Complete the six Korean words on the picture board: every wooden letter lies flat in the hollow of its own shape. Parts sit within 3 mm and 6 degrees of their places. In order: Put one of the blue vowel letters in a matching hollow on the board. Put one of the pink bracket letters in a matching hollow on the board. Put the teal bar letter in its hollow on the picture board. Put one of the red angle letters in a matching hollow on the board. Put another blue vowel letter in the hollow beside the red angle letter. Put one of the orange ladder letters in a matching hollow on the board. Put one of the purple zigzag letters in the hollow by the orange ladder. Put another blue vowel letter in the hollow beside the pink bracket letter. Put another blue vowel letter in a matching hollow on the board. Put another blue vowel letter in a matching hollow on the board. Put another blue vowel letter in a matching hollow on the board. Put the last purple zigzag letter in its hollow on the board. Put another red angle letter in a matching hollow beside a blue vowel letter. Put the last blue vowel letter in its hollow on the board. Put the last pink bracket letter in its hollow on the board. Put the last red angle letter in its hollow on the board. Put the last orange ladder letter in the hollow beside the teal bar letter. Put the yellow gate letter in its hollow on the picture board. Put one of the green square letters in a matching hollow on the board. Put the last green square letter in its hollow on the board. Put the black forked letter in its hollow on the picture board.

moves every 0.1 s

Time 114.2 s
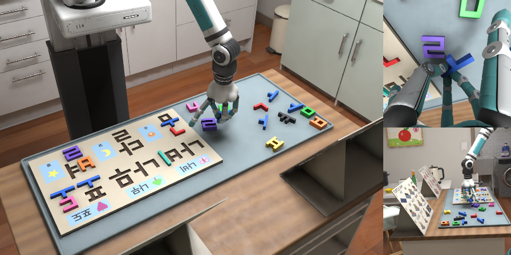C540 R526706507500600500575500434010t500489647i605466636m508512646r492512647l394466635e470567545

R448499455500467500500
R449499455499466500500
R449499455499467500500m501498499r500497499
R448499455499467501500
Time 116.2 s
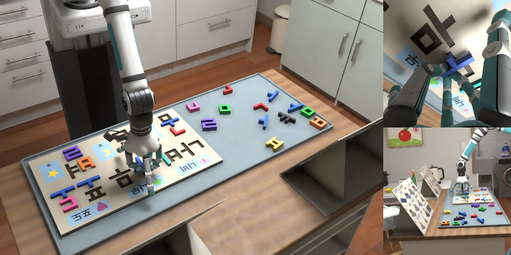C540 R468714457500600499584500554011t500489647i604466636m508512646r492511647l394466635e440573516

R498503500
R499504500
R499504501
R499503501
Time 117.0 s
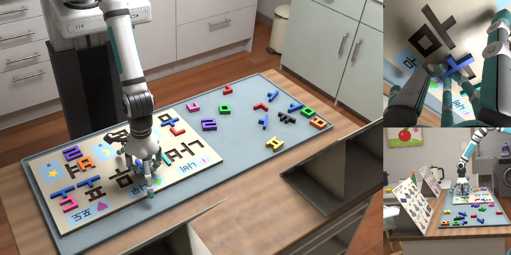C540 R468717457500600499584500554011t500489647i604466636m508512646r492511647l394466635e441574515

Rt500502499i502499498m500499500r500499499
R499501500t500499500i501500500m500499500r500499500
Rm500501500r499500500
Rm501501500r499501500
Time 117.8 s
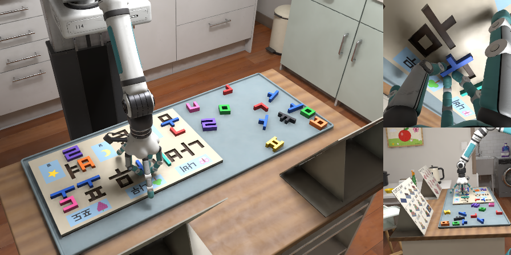C540 R468716456500600499584500554020t500484647i604466636m511515646r490515647l394466635e441574515

R500485501t500487500i507498494m507509501r493509500l495498496
R501481502t500489500m507510501r493509500l494498495
R507481506500502500500t500491500m506509500r494508500
R515484511500504500500i504499497m504505500r497504500
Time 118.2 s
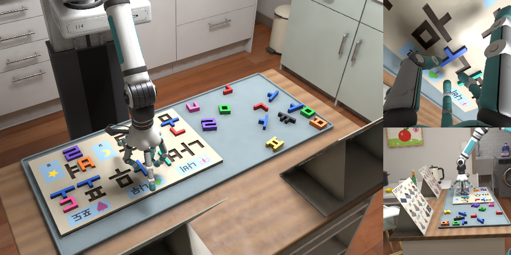C540 R469710458500600499585500553044t500471647i608465634m518525646r483524646l389464630e440569518

R526489518500506500500m502502500
R536494525500508500500i504499496m500500501
R546497531500510500500i503499497m499499500
R552499536500511500500
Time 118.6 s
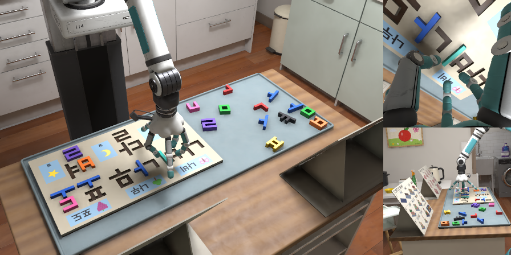C540 R488706469500600499592501540049t500468647i612464630m519527647r481526646l388464630e449567524

R555500538500512499500l499500499
R555499538501512499500
R555499537501513499500
R555499537500513500500
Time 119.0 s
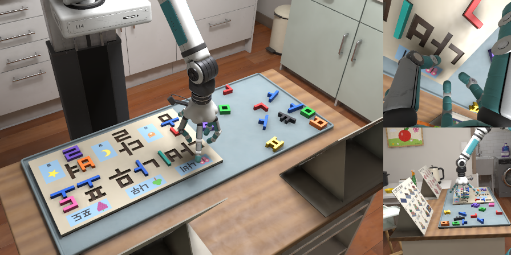C540 R510707484500600500597500524049t500468647i613463629m519526646r481526646l387464629e461569533

R555499538500513500500
R555499538501514499500
R555499537501514499500
R555500537500514499500
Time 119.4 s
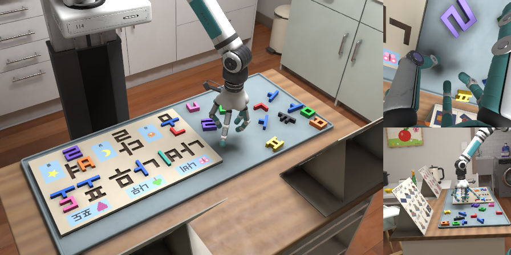C540 R535707500499600500600501504049t500468647i613463629m519526646r481526646l387464629e473575542

R555502537500515499500
R553504536500515499500
R547506532500514499500
R539507528500512499500
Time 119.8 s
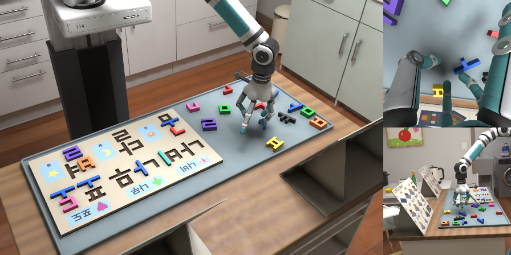C540 R562709516499600500598501479049t500468647i613463629m519526646r481526646l387464629e484587551

R528507520500508499500
R518506513500505499500
R509505507500503499500
R502503503
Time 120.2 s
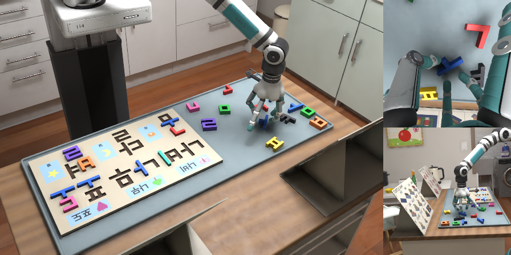C540 R569713521500600500596500472049t500468647i613463629m519526646r481526646l387464629e488597555

hold
hold
hold
R499504500t500503500m498498500r502498500
R499510500t500505500m497496500r502496500
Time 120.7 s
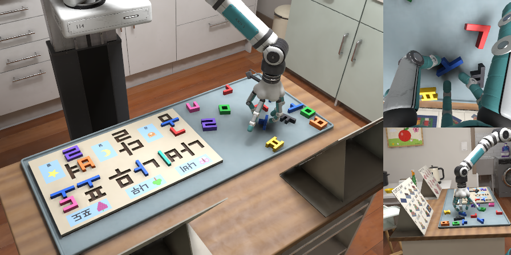C540 R569713521500600500596500472047t500468647i613463629m519526646r482525646l387464629e488598555

R498513500t500505500r502496500
R499511500t500505500m497496500r503496500
R499506501t500505500m497496500r503497500
Rt500505500m497496500r503497500
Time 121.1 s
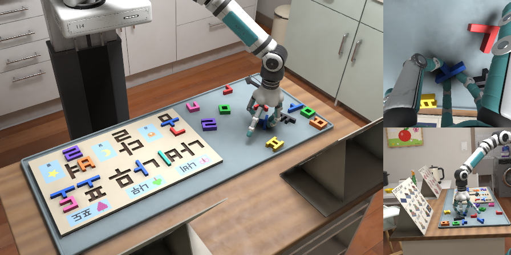C540 R569719521500600500596500472035t500475647i613463629m515521647r485521646l387464629e489602554

Rt500505500m497496500r503496500
Rt500499500m500499500r501498500
R498499500t500502499i498501501m499498499r501498499l502500502
R498499500t500503498i496501503l504501504
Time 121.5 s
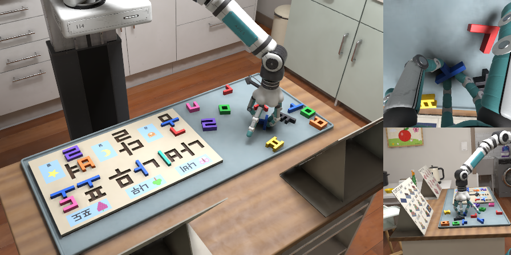C540 R569719521500600500596500472032t500476647i611464630m514520647r486519647l388464630e489602555

R499496500t500505498i496501504m499497499l505501504
R499491500i498501502
R498485500t500504499i496501503r501498499l503501502
R495482499500499500500i499500501l502501502
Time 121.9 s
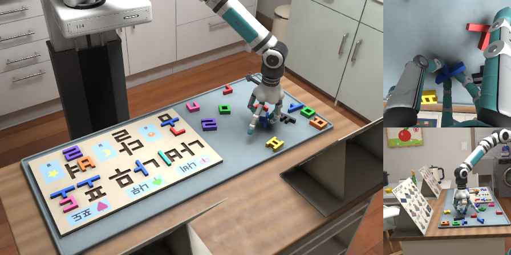C540 R569715521500600500596500472032t500477647i605466636m514520647r486520647l393465634e488599555

R489480496501497500500
R482481491501494500500
R471484484500489500500
R459489478500484500500
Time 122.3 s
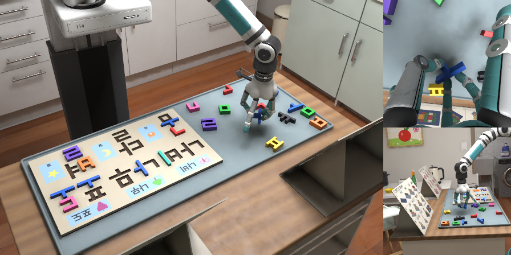C540 R559708516500600500599500485032t500477647i608464633m514520647r486520647l394466635e484587552

R449494472500481500500
R443497469500480500500
R441499468500479501500
R440499467499479501500
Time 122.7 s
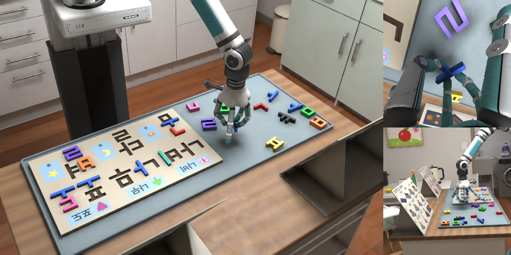C540 R535707502500600500599500516032t500477647i609464633m514519647r486520647l394466635e474574544

R440499467499479500500r500497499l501500500
R441500468500480500500
R445502470500482501500
R451505473500484501500
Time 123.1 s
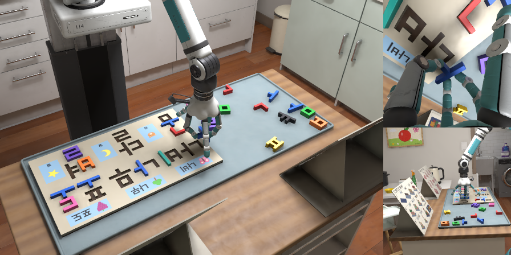C540 R510708489500600500590500544032t500477647i609464633m514519647r486520647l395466635e463568536

R462508479500488500500
R472510485500492500500
R484509492499495501500
R492508497
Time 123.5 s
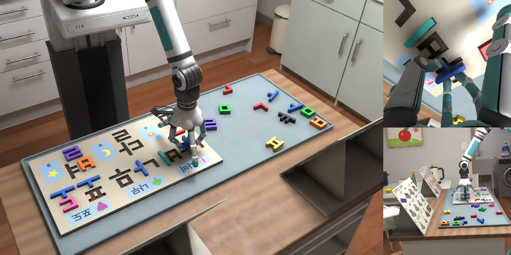C540 R499712483500600500584500554032t500477647i609464633m514519647r486519647l395466635e458568530

R497506499
R498504500500500500500
R499501500
hold
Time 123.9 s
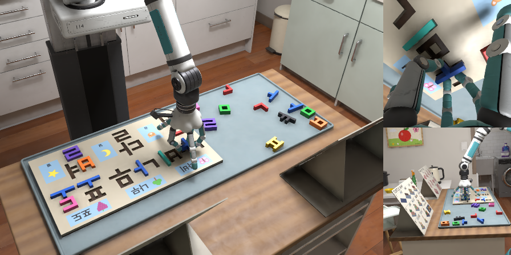C540 R499714483500600500584500554032t500477647i609464633m514519647r486519647l395466635e458570529

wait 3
R499500500
R499503500
R499505501
R499504501
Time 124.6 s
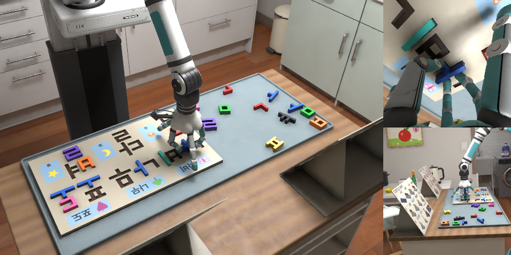C540 R499716483500600500584500554032t500477647i609464633m514519647r486519647l395466635e459571529

R498503501
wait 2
R499500500
hold
Rt500503499r500498500
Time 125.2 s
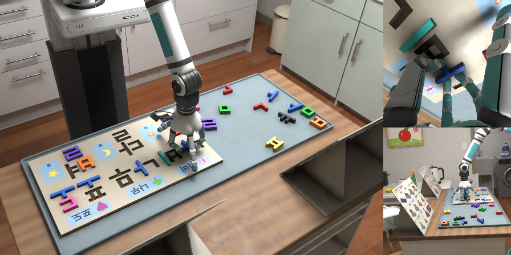C540 R499717483500600500584500554032t500477647i609464633m514519647r486520647l395466635e459572529

Rt500501500m500499500r500499500
R499501500t500499500m500501500r500501500
hold
Rt500498500m501501500r499501500
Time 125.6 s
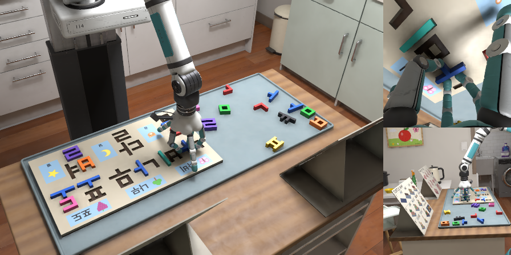C540 R499717483500600500584500554033t500476647i609464633m514520647r486520647l395466635e459572529

Rm501502500
R499500501t500496500m503504500r497503500
R499497501t500491500i501500499m505507500r494507500l497499498
R499492501t500489500i503499498m506508500r493509500l495498496
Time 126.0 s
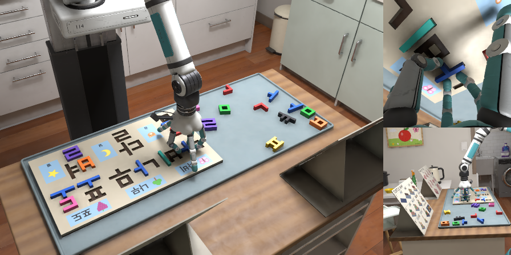C540 R499716483500600500584500554041t500472647i609464633m516523646r484523646l394466635e459572529

R499485501t500495500i503499497m504504500r496505500l494498496
R501481503500501500500i504499497m501501500r499501500l496499496
R509481510500504500500t500502500l497499498
R518484520500507500500t500501500m499499500r501498500
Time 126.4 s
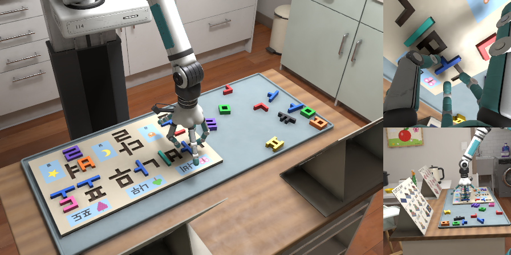C540 R501710485500600500586500551051t500467647i612463630m520527646r480527646l389464630e458567532

R530489531500511500500
R539494539500515500500i501500499
R545497544500517500500
R547499547500517499500i502499498
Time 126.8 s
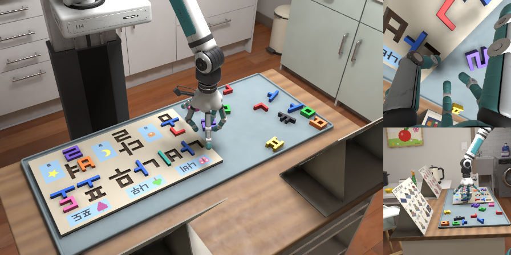C540 R518707500499600500595501532049t500467647i611464631m519526646r481526646l387463629e467566541

R547499548500518499500
R547499547501519499500
R547499547501519499500i501500499
R547499547500520499500
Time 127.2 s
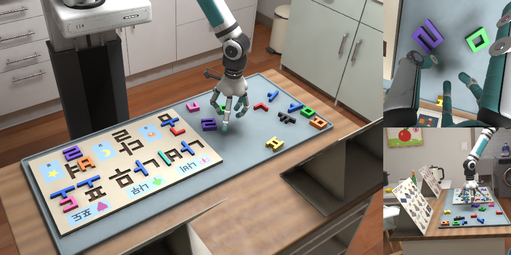C540 R540707521500600500600500505049t500467647i613463629m519526646r481526646l388463629e477570553

R547499548500520500500
R547499548501520500500
R547502548501521499500
R547504547500521499500i502499498
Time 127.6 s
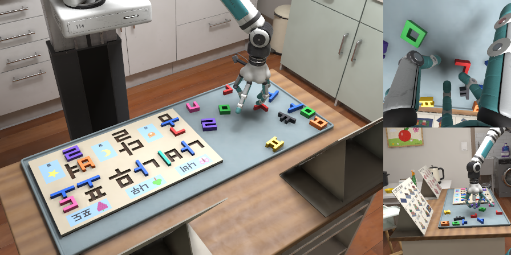C540 R562707542499600500596501473049t500467647i611464631m519526646r481526646l388463629e486579564

R545506545500521499500
R541507542500520499500
R532507533500516499500
R522506523500511499500
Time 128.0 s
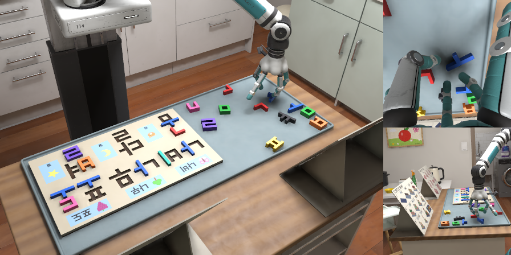C540 R580711559499600500585501447049t500467647i613463629m519526646r481526646l388463629e493596574

R511505512501506499500
R503503504
hold
R499499500
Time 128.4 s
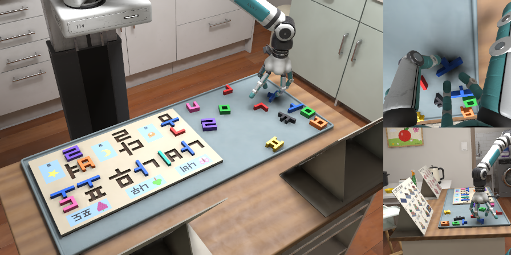C540 R584713562500600500582501442049t500467647i613463629m519526646r481526646l388463629e494601575

hold
hold
R498504501t500502500m499499500r501499500
R498510501t500505500m497496500r503496500
R498512500t500505500
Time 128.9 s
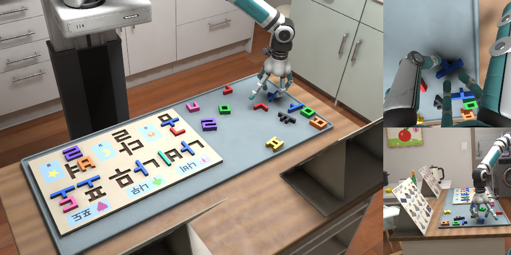C540 R584715562500600501582501443046t500470647i613463629m518525647r482525646l388463629e494603575

R498511500t500505500m497496500r503496500
R498507500t500505500m497496500r503496500
Rt500505500m497496500r503496500
Rt500505500m497496500r503496500
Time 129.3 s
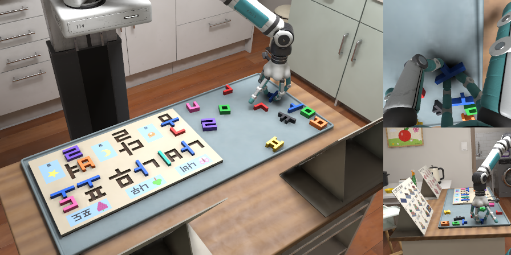C540 R584719562500600501582500443035t500475647i613463629m515521647r485521647l388463629e495606575

Rt500501500m497496500r501498500
Rt500503498i499501501m499498499r501498499l501501501
Ri497501502l503501502
R498495501i497501503l503501503
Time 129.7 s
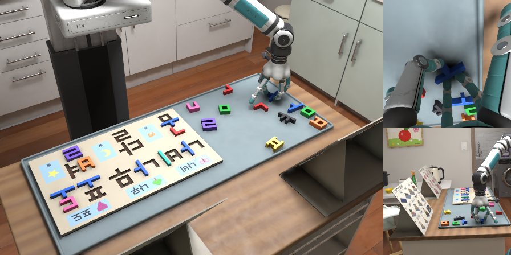C540 R583719562500600501582500443032t500476647i611464631m514520647r486520647l390464631e495606575

R498490501i495501504l504501504
R498483500
R496478498i497501502m500498499l501500501
R490476493i498501501
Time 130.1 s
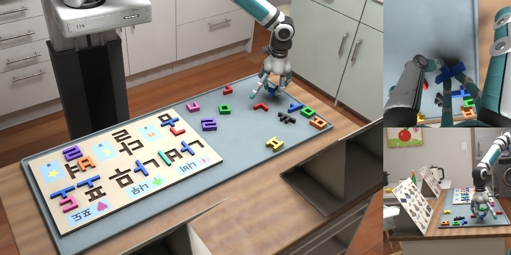C540 R583713562500600500582500443032t500477647i607465634m514520647r486520647l392465634e494600575

R482476487
R471481478
R461487470
R453493464500501500500
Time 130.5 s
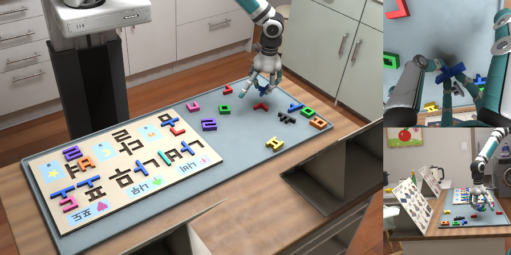C540 R569705551500600501582500442032t500477647i605466635m514520646r486520647l392465633e489583570

R449497460
R447499458499502501500
R446499458499503501500
R446499458500503500500
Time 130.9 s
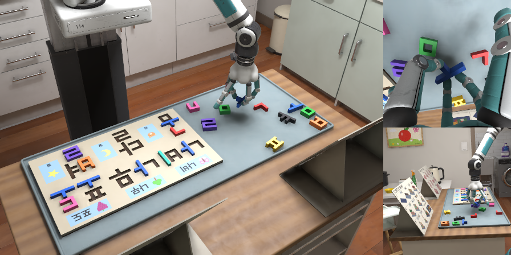C540 R545705533500600500580500440032t500477647i605466635m514520646r486520647l392465633e480570561

R446499458500503500500
R446499458500504501500t500502499r500497499
R446499458500505501500
R446499458500505500500
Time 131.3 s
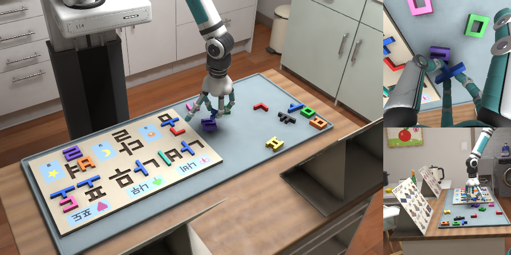C540 R522705514500600501576500435032t500476647i605466635m514520646r486519647l392465633e470562550

R446498458499505500500
R446498459499506501500
R447499458500506501500
R447499458500506501500
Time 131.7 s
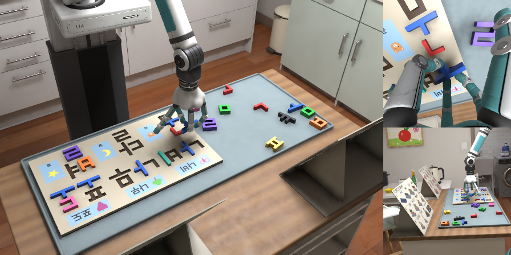C540 R498705496500600501570500428032t500476647i605466635m514519646r486519647l392465633e458559539

R446499458499507500500
R446499458499507500500
R446499458500507501500
R446500458500506501500
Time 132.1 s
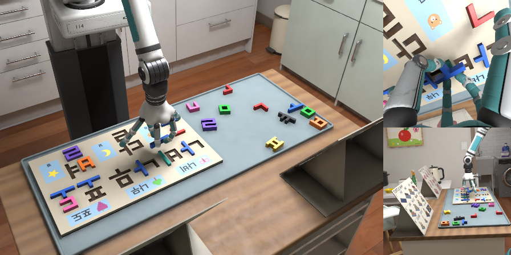C540 R474705477500600501562501421032t500476647i605466635m514519646r486519647l392465633e445558529

R447501458499506500500
R450504461499506500500
R455507465500505501500
R464510473500504501500
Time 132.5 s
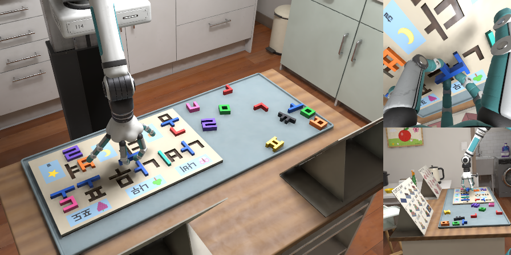C540 R453707461500600501555501417032t500476647i605466635m514519646r486519647l392465633e433562520

R474512480
R485513489499501500500
R493512496m501498500r500498499
R498509500
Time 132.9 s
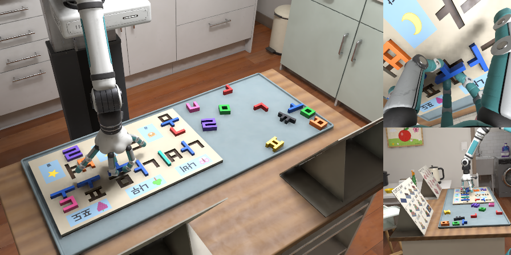C540 R447713457500600501554500416032t500476647i605466635m514519647r486519646l392465633e429568515

R500505500
hold
hold
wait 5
R500500501
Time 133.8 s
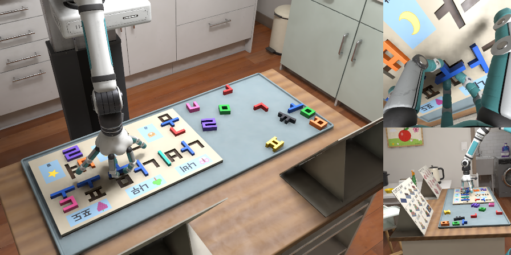C540 R448714457500600500554500416032t500476647i605466635m515519647r486519646l392465633e430569514

R500501501500501500500
R499504501
R499505501
R499505500
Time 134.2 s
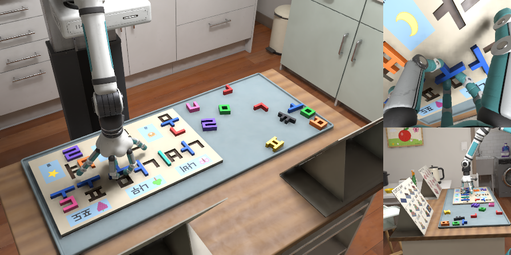C540 R448716457500600500553500415032t500476647i605466635m515519647r486519646l392465633e430570514

R499503500
hold
hold
R499501501t500501500m500499500r500499500
Rt500499500m500499500r500499500
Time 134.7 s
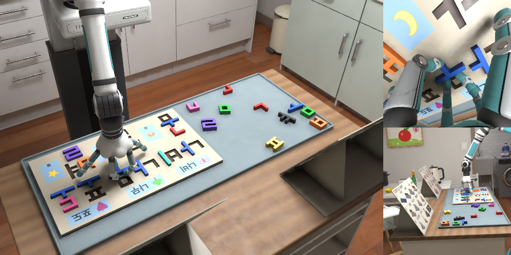C540 R448717457500600500553500415032t500476647i605466635m515519647r486519646l392465633e430571513

Rm500501500r500501500
Rt500499500m501501500r499501500
Rt500499500m501502500
Rt500498500m502502500r498502500
R499497501t500493500m504505500r496505500
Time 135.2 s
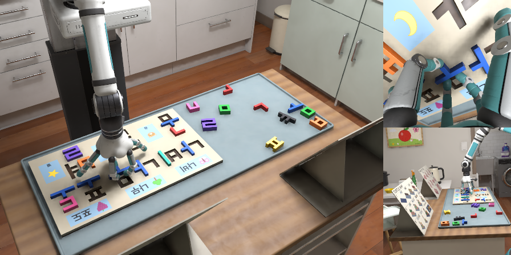C540 R448717457500600500553500415033t500475646i605466635m515520646r486520646l392465633e430571513

R500493501t500489500i504499497m507509500r493509500l498499498
R500486501t500488500i505498496m507510500r493510500l497499497
R502482503t500490500m506509500r493509500l497499497
R508482508500502500500t500492500i504499497m505508500r494508500l496499496
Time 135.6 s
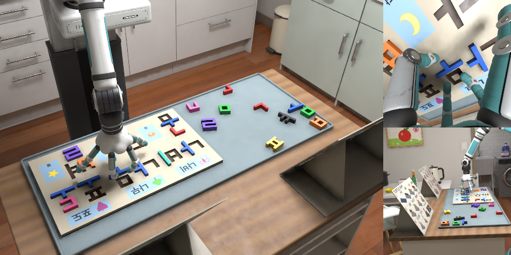C540 R448712457500600500553500415060t500462646i609464632m522530646r478530646l391464633e430567515

R515484514500503500500
R526490523500505500500
R536495532500507500500i501500499l497499498
R544498538500508500500
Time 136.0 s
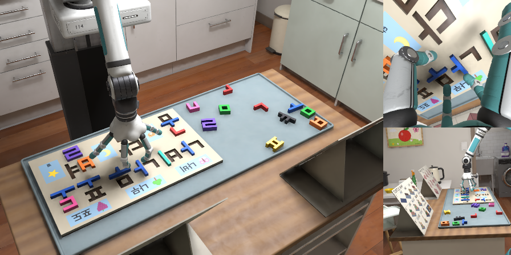C540 R460707466500600500547500412071t500457646i612464630m525535646r474535646l390464632e436562521

R548499542500509500500l497499497
R550499544500509499500
R550499545501509499500
R550499545501509499500
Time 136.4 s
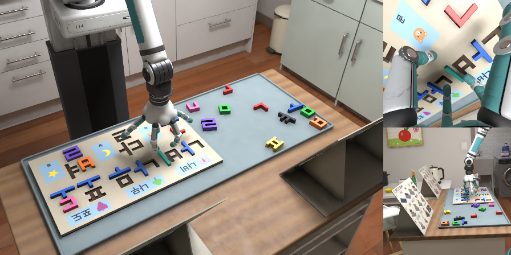C540 R482707485500600500534500406071t500457646i613464629m526535646r474535646l388463629e449559530

R550500544500509499500
R550502544500509500500
R549504543501508500500
R544506539501508499500
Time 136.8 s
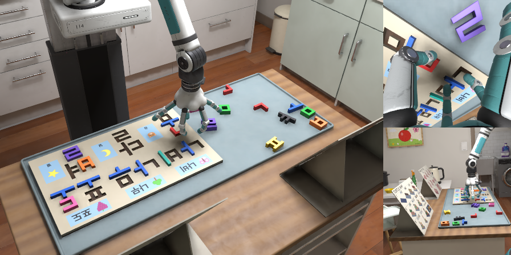C540 R505709504499600500521500402071t500457646i613464629m526535646r474535646l387463629e462561541

R538507534500507499500
R528507526500505499500
R518506517500504499500
R509504508
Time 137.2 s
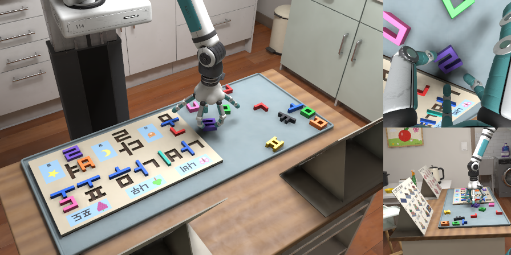C540 R518712515500600500513500401071t500457646i613464629m526535646r474535646l387463629e470565547

R503502503
R500500501
hold
hold
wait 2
